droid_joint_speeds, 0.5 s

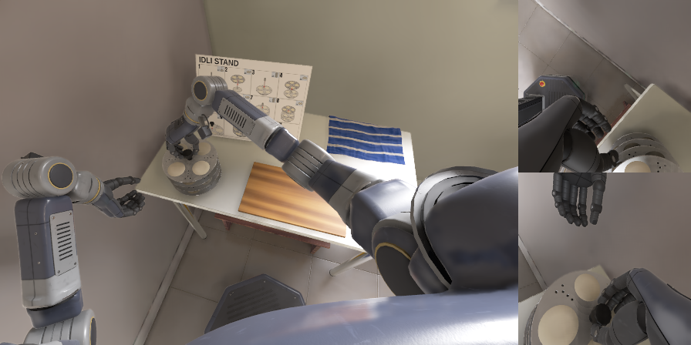R joints -2 56 -39 50 61 -75 -54, 573 57 153, 0 -1 -100, 13 99 -1, 27, tips 14 24 125, 21 67 126, 4 66 126, -12 67 121, -27 70 110. L joints 49 30 -51 107 33 -109 149, 476 208 181, 56 -56 -61, 38 -48 79, 27, tips 15 -26 125, 21 -68 125, 4 -67 125, -12 -68 122, -28 -70 109. Torso joints 644. Base. Camera 100 -21 711, 50 -17 -85, -32 -95 0

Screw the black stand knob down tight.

[-0.16, -0.38, -0.01, 0.69, -1.56, 0.06, 2.47, 0.90, 0.002, 0.028, -0.008, 0.000, -0.021, -0.004, 0.002, -0.001, -0.002, 0.000, -0.010, 0.000, 0.000, -0.014, 0.000, 0.00, 0.00, 0.00, 0.00, 0.00, 0.00, 0.00, 0.73, 0.000, 0.000, 0.000, 0.000, 0.000, 0.000, 0.000, 0.000, 0.000, 0.000, 0.000, 0.000, 0.000, 0.000, 0.000, -0.001, 0.000, 0.000, 0.000]
